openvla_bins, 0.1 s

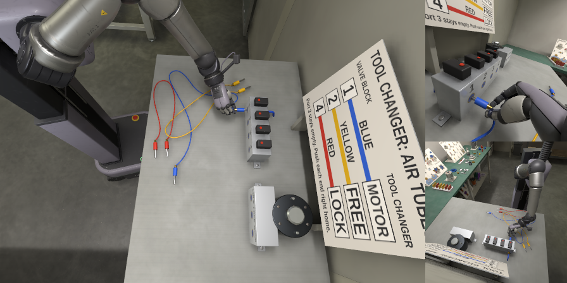R 75 -117 752, 51 31 80, -2 94 -35, 0, tips 12 31 106, 13 50 106, 6 37 62, -8 33 55. Base. Camera 705, 5 -35 -93

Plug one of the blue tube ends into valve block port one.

129 128 129 128 128 128 0 129 129 127 128 128 128 128 128 128 128 128 128 128 128 128
